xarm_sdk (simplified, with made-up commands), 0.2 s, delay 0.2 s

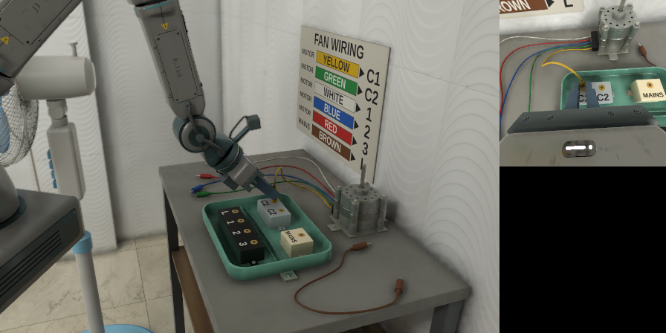R 380 -442 62, 40 -59 -70, -83 -56 0, 11. Base. Camera -452 -597 491, 89 22 -40, 24 -97 0
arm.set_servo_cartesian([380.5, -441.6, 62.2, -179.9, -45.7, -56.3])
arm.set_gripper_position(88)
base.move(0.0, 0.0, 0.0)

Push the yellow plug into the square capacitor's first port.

arm.set_servo_cartesian([380.5, -441.6, 48.9, -179.9, -44.9, -56.3])
arm.set_gripper_position(0)
base.move(-0.1, 0.0, 0.0)
